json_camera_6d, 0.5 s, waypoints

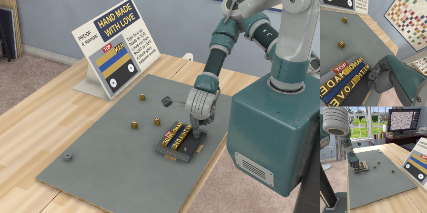R 123 79 1329, 1 79 61, 22 -60 77, 16, tips 12 24 124, 15 67 125, 6 44 71, -9 40 63, -21 39 57. Camera 885, 0 -82 -58
{"arm": {"position": [0.123, 0.079, 1.329], "rotation": [-0.976, -0.127, 0.175, 0.216, -0.595, 0.774], "gripper": 0.016, "thumb": [0.012, 0.024, 0.124], "index": [0.015, 0.067, 0.125], "middle": [0.006, 0.044, 0.071], "ring": [-0.009, 0.040, 0.063], "little": [-0.021, 0.039, 0.057]}}

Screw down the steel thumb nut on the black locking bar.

{"arm": {"position": [0.122, 0.079, 1.329], "rotation": [-0.991, 0.078, -0.113, -0.137, -0.601, 0.788], "gripper": 0.016, "thumb": [0.015, 0.027, 0.124], "index": [0.015, 0.068, 0.125], "middle": [0.007, 0.043, 0.074], "ring": [-0.010, 0.040, 0.066], "little": [-0.021, 0.039, 0.059]}}
